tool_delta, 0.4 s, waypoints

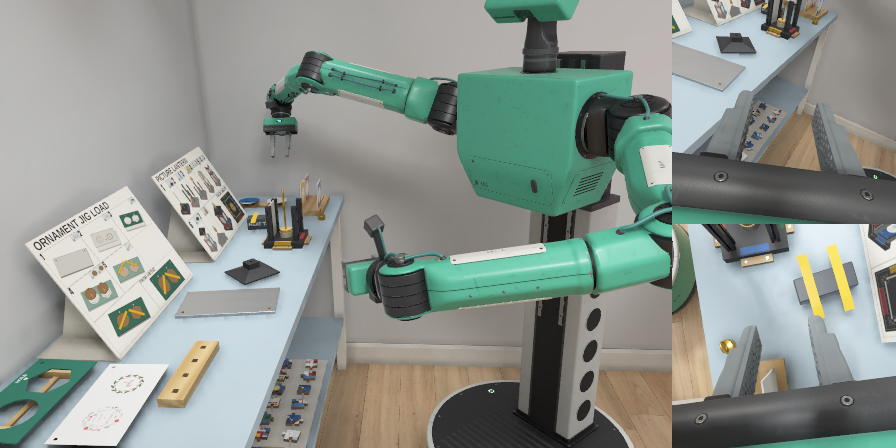R -211 397 1887, -5 87 -48, -99 0 12, 38. L 25 406 937, -27 20 94, 96 -1 28, 47. Base. Camera 637, -2 33 94, 100 5 0

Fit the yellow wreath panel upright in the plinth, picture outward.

R414460495499500500503 L500500500 B500500500
